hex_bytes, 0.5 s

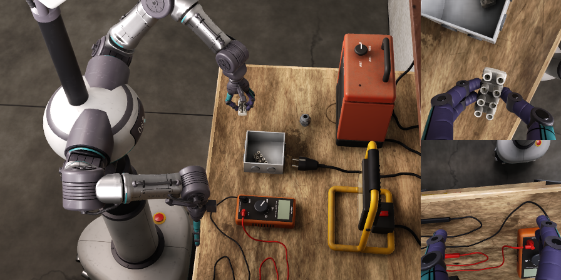R -105 1370 689, 0 100 0, 11 0 99, 83, tips 0 -50 96, 8 49 97, -8 49 97. L -2 1409 1041, 11 98 -15, -98 8 -15, 18, tips 0 14 95, 8 -14 97, -8 -17 97. Camera 1492, -5 83 55, 100 6 0

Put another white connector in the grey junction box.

801800800800800800000800800800800800800800800800CBF5F78CE8AB80390DF81800800800800800800800800800
